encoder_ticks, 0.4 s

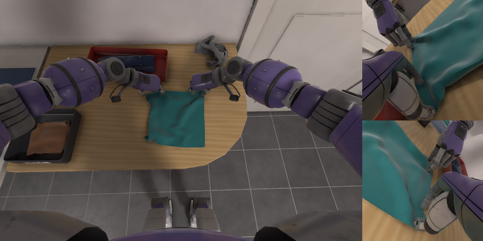R joints 56 27 -71 61 95 -38 -79, 489 -70 16, 20 3 -98, 9 99 5, 8, tips 15 32 124, 15 68 125, 7 44 72, -10 40 64. L joints 59 33 -79 64 99 -35 -78, 484 114 15, 20 2 -98, -11 99 0, 30, tips 15 -16 125, 15 -78 126, 6 -44 74, -10 -40 66. Torso joints 517. Base. Head 0 66. Camera 89 0 639, 41 0 -91, 0 -100 0
2682,2353,1236,2742,3124,1617,1148,8,15,32,124,15,68,125,7,44,72,-10,40,64,2721,2422,1148,2781,3173,1652,1155,30,15,-16,125,15,-78,126,6,-44,74,-10,-40,66,517,0,0,2048,2047,2799

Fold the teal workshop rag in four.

2660,2350,1294,2698,3199,1591,1035,10,15,30,124,15,67,125,7,44,73,-10,40,64,2720,2420,1148,2777,3174,1651,1153,31,16,-14,125,15,-76,126,6,-43,74,-10,-40,66,517,0,0,2048,2048,2798
